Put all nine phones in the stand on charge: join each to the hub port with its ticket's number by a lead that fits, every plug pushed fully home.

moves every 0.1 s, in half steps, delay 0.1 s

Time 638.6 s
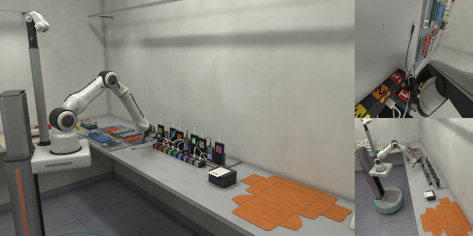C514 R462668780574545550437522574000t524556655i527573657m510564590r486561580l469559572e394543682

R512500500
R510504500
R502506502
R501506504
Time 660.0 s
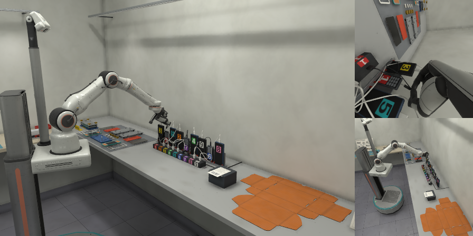C514 R480645793565566537446506584000t524556655i527573657m510564589r485561579l468560572e396543681

Rl501499501
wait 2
R499500504503500493500
R499504508506498487500
R499508508508498485500
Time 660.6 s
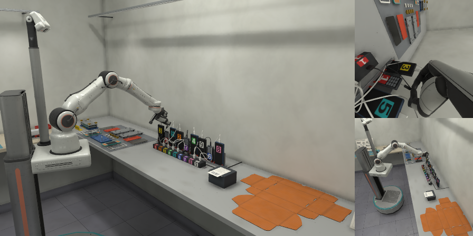C514 R480645794567564538446507584000t524556655i527573657m510564590r486561580l469559573e395543681

R503508508508498485500
R503506508504498489500
R503506508
R505504507
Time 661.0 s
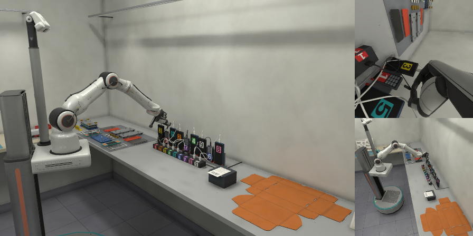C514 R481647797572556541446508583000t524556655i527573657m510564590r486561580l469559573e395545683

R505504507
R503502506
R501498504
R500496502
